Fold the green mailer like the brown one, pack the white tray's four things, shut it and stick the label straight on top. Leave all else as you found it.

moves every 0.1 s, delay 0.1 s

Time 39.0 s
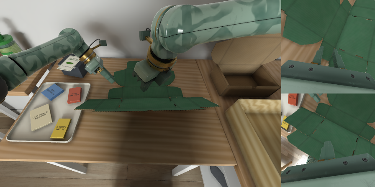C552 R506580321471595513580516558000e593516300 L466602355562577485534456417030e404552296 E500552

R515524508493527513500 L482498499484476494500
R514524507494526513500 L492503498482478491521
R512526501496521511500 L499506498482479488500e494520489
R508526494499515508500 L502507497482479487513e496528486
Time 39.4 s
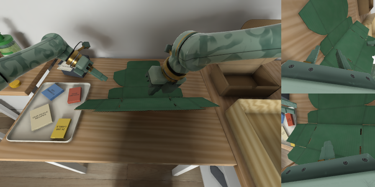C552 R512591324460590518591536522000e604525297 L460602355574567491553434446053e398556290 E500552

R504526487504508504500 L503508497482480487500e498531485
R502527483510502501500 L503508497482482488504e499529484
R501526483517500500500 L502507497486486491500e498521487
R501523486523500500500 L502504498491490494500
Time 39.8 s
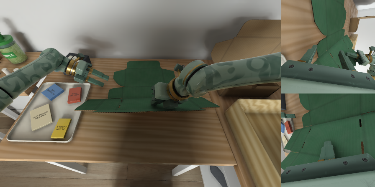C552 R514603319457585530590540516000e607536295 L461605354586551498550415482070e397568284 E500552

R500520489526500500500 L501502499496495497500
R499519492526500501500
R499519494523500501500
R500517495520500501500
